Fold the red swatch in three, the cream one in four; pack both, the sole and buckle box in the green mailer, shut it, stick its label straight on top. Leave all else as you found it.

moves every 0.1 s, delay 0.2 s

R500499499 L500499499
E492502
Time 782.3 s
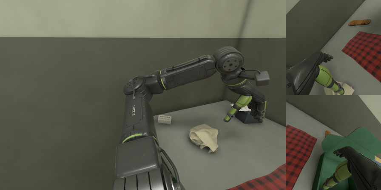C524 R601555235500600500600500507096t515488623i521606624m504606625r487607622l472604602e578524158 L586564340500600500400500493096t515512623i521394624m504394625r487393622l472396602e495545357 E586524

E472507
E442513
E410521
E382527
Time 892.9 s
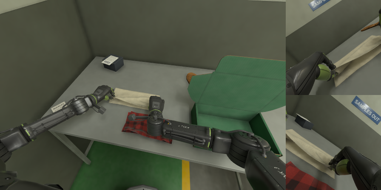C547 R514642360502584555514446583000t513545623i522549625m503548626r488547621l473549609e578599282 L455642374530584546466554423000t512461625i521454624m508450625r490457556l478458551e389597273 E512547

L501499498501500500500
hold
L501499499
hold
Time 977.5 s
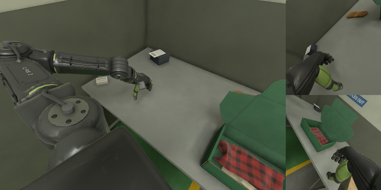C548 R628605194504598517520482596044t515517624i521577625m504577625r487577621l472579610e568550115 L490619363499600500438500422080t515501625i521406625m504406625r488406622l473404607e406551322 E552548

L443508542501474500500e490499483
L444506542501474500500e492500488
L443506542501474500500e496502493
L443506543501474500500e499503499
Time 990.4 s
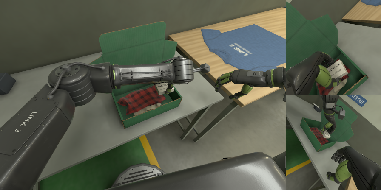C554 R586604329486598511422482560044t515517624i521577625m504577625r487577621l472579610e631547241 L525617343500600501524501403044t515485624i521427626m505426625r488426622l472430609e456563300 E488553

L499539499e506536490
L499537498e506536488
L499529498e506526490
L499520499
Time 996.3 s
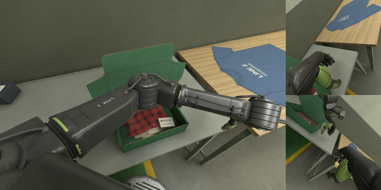C549 R629605256495598517474482595044t515517624i521577625m504577625r487577621l472579610e611549158 L589615305501600501460501408059t515491624i521416626m504417625r488415622l472414609e506570311 E525549

hold
hold
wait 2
L494489500t500504500i500496499m500496500r499496500l500496500e499490504
L489476501t500516500i500484499m500484500r499485500l500486495e497475510
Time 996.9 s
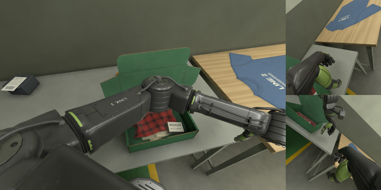C549 R629605253496598517477482596044t515517624i521577625m504577625r487577621l472579610e609549156 L591615302501600501458501409059t515491624i521416626m504417625r488415622l472414609e508570310 E527549

L482460503t500518499i500485500m500481500r500485499l500485494e492457516
Re500499501 L475447505500501500500t500513499r500487499e485446519
L470441507i500495500l500496498e479440518
Re500502500 L468440509500501500500e472437515
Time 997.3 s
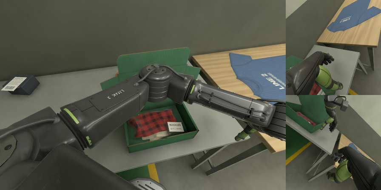C549 R629605253496598517477482596044t515517624i521577625m504577625r487577621l472579610e609549156 L585603303501600501458501409091t515506624i521401625m504400625r487401622l472400605e504553317 E527549

L468442512500502500500e468442511
L466444515499503501500e465456510
L464446518499503500500e462469511
L462450522500503500500e460478511
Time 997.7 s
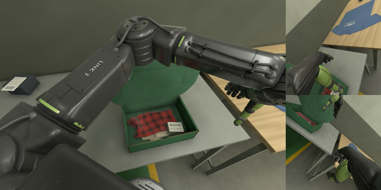C549 R629605253496598517477482596044t515517624i521577625m504577625r487577621l472579610e609549156 L572578308501600501456502410096t515509624i521397625m504397625r487397621l472398604e490529323 E527549

L460453527500503501500e458483510
L458456530500504501500e455487509
L457462533500505500500e453493509
L455467536500505500500e452498508
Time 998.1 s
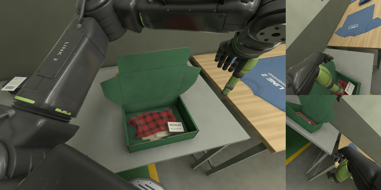C549 R630605253496598517477482596044t515517624i521577625m504577625r487577621l472579610e609549155 L553554321501600501450501413096t515509624i521397625m504397625r487397621l472398604e470521328 E527549

L455474539500506500500e453504506
L454480542500507500500e453509504
L453488544500507500500e456514503
L453495546500508500500e456517501
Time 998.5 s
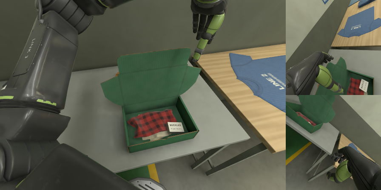C549 R630605253496598517477482596044t515517624i521577625m504577625r487577621l472579610e610549155 L536543336501600501444501417096t515509624i521397625m504397625r487397621l472398604e449523331 E527549

L453504546500508500500
L455512545500508500500
L456519545500509500500
L458525542501509500500
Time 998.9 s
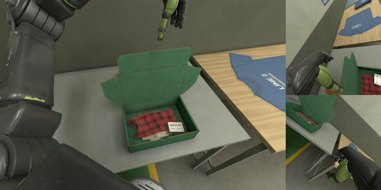C549 R630605253496598517477482596044t515517624i521577625m504577625r487577621l472579610e610549155 L517543356501600500434501424096t515509624i521397625m504397625r487397621l472398604e430532331 E527549

L460532540501509501500
L462538538501510501500
L465543534500510500500
L467547531500509500500
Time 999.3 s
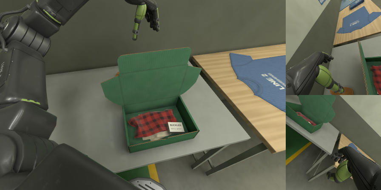C549 R630605253496598517477482596044t515517624i521577625m504577625r487577621l472579610e610549155 L497558376501600500423501436096t515509624i521397625m504397625r487397621l472398604e418543328 E527549

L470549527501509500500
L471552525501509500500
L474555522501509500500
L476557519500509500500e496518496
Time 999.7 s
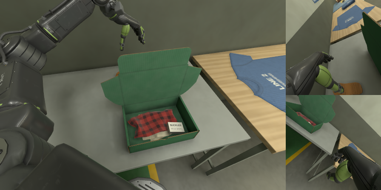C549 R630605253496598517477482596044t515517624i521577625m504577625r487577621l472579610e610549155 L485577388501600500416501446096t515509624i521397625m504397625r487397621l472398604e412553325 E527549

L478558516500508500500e499518497
L479558513501508500500e503520500
L481559511501509500500e507521501
L483557509501508500500
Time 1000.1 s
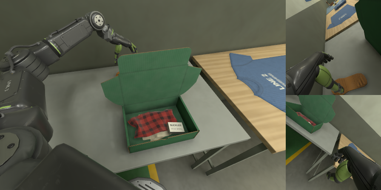C549 R630605253496598517477482596044t515517624i521577625m504577625r487577621l472579610e610549155 L475603396501600500410501457096t515509624i521397625m504397625r487397621l472398604e412562325 E527549

L488544506501506500500
L493527503500504500500
L496512501
L499503499
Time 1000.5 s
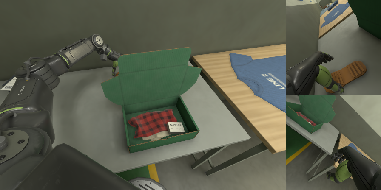C549 R630605253496598517477483596044t515517624i521577625m504577625r487577621l472579610e610549155 L468625399501600500406501467096t515509624i521397625m504397625r487397621l472398604e417569326 E527549

hold
hold
L499503499
L500508499
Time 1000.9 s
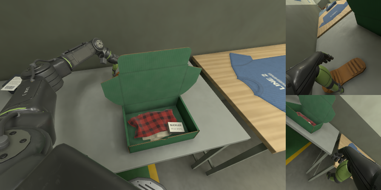C549 R630605253496598517477482596044t515517624i521577625m504577625r487577621l472579610e610549155 L468627400501600500405501468096t515509624i521397625m504397625r487397621l472398604e417570326 E527549

L500516498
L500522498
L500524498
L500522498
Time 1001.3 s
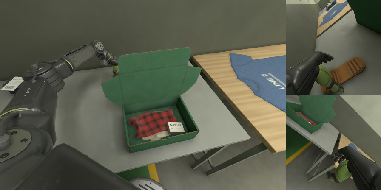C549 R630605253496598517477482596044t515517624i521577625m504577625r487577621l472579610e610549155 L468634399501600500405501468096t515509624i521397625m504397625r487397621l472398604e419573325 E527549

L500518499
L500515499
L500510499
L500506499
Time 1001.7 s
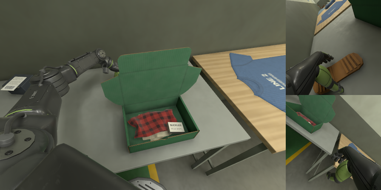C549 R630605253496598517477483596044t515517624i521577625m504577625r487577621l472579610e610549155 L468642399501600500405501468096t515509624i521397625m504397625r487397621l472398604e422577325 E527549

L499502500
hold
hold
Lt500493500i500503500m500506500r500506500
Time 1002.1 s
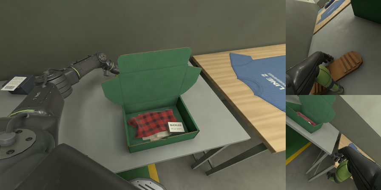C549 R630605253496598517477482596044t515517624i521577625m504577625r487577621l472579610e610549155 L468645399501600500405501468096t515509624i521397625m504397625r487397621l472398604e422578325 E527549

hold
Lt500494500i500504500m500506500r500506500
Lt500494500i500504500m500506500r500506500
L500499499t500493500i500505500m500506500r500506500
Lt500493500i500504500m500505500r500501500
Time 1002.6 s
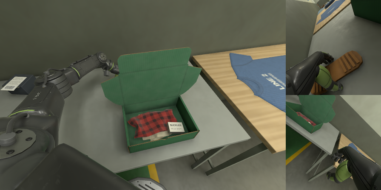C549 R630605253496598517477482596044t515517624i521577625m504577625r487577621l472579610e610549155 L468645399501600500405501468082t515501624i521403626m504404625r487404621l472398604e422578325 E527549

Lt500498500i500504499m500501500l500497499
Li500504500
Li500505500
Lt500490501m500502501r500502500l500501501
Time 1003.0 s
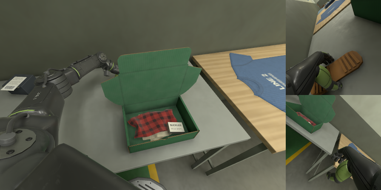C549 R630605253496598517477483596044t515517624i521577625m504577625r487577621l472579610e610549155 L468645399501600500405501468076t515498624i521408625m504407625r487405621l472397603e422578325 E527549

Lt501476499i500510500m500506500r500503501l500502501
Lt502462495i499517500m500510499r500505501
Lt502461494i499520500m500511499r500506500l499500500
Lt502462493i499522499m500513499l500499499
Li500523499m500513499
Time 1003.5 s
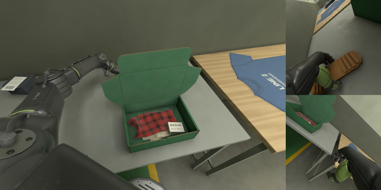C549 R630605253496598517477482596044t515517624i521577625m504577625r487577621l472579610e610549155 L468645399501600500405501468070t516493624i521409625m504408625r487406622l472399604e422578325 E527549

Lm500513499r501506500l500499499
Lt501465493r501507500l500507504
L499498499t500465493l500517506
L499494499l500507503
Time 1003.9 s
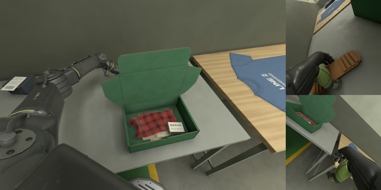C549 R630605253496598517477483596044t515517624i521577625m504577625r487577621l472579610e610549155 L468645399501600500405501468067t516491624i521410625m504409625r487408621l472398603e422578325 E527549

L499488499l501508503
L499478499501499500500l500504501e490487501
R499499500t500503500i500497500m500497500r500497500l500497500 L497470498
R499497504501502500500t501509499i500495500m500498500 L487468493500497500500l500501500
